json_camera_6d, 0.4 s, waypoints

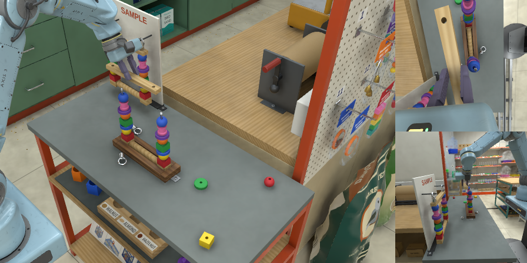R -204 -167 1259, 37 86 35, -62 51 -60, 23. Camera 963, 2 -76 -65
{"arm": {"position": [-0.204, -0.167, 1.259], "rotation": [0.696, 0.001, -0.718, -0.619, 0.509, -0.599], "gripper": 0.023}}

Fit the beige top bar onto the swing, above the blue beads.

{"arm": {"position": [-0.165, -0.161, 1.217], "rotation": [0.646, 0.009, -0.763, -0.674, 0.475, -0.566], "gripper": 0.000}}
